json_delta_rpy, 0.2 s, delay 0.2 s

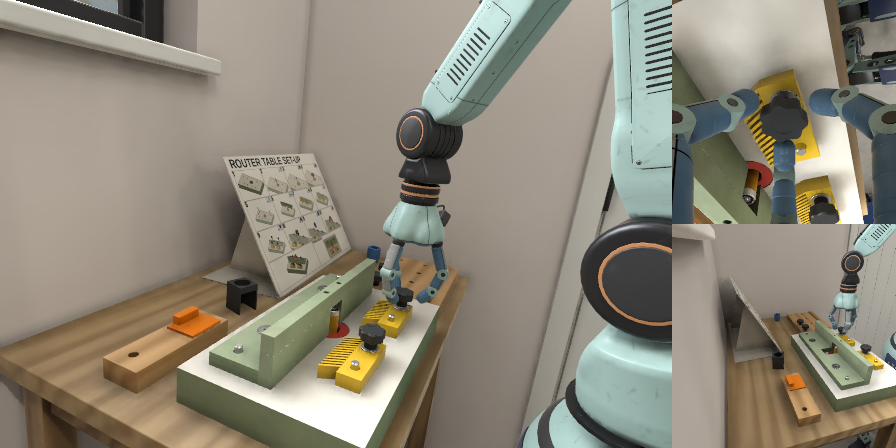R 233 -143 66, 1 0 -100, -58 81 0, 41, tips 0 -29 147, 25 15 146, -25 14 146. Base. Camera 167 481 312, 29 -93 -23, -94 -32 10

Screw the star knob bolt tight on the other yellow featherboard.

{"arm": {"grip": 0.12, "thumb": {"thumb_x": 0.0, "thumb_y": 1.8, "thumb_z": 0.1}, "index": {"index_x": -3.2, "index_y": -1.9, "index_z": 0.1}, "middle": {"middle_x": 2.7, "middle_y": -1.9, "middle_z": 0.1}}}
